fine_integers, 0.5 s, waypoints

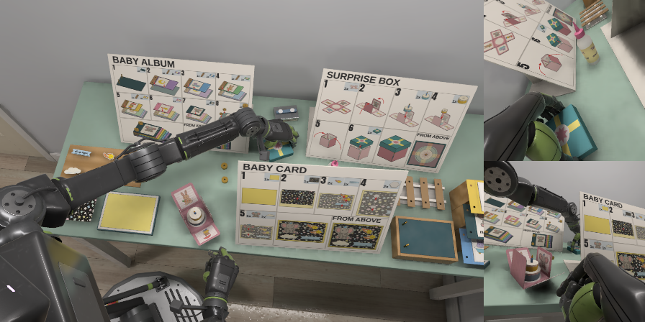R 355 50 44, 6 66 -75, 78 44 45, 0, tips 21 44 80, 18 47 124, 6 44 75, -10 40 66, -22 38 59. L 697 258 21, 0 0 -100, -98 18 0, 77, tips 16 -1 124, 21 -93 126, 4 -93 125, -13 -93 122, -28 -89 109. Base. Camera 328 -180 1147, 20 37 -91, 88 -47 0
35519,5011,4350,-12026,-24395,-9598,0,2067,4376,8033,1770,4737,12444,581,4394,7455,-987,4049,6642,-2237,3828,5942,69743,25752,2059,-20095,24144,-62,7734,1562,-94,12448,2076,-9330,12578,416,-9327,12533,-1255,-9253,12173,-2785,-8862,10885,0,0,0

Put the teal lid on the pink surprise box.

35482,5092,4367,-11955,-24512,-9492,0,2097,4413,7967,1726,4834,12438,593,4392,7374,-991,4011,6652,-2236,3828,5935,69743,25752,8059,-20008,24167,-60,5983,1662,-3294,12248,2079,-7815,12654,408,-8421,12439,-1265,-8772,12162,-2775,-9026,10845,6,-7,-5
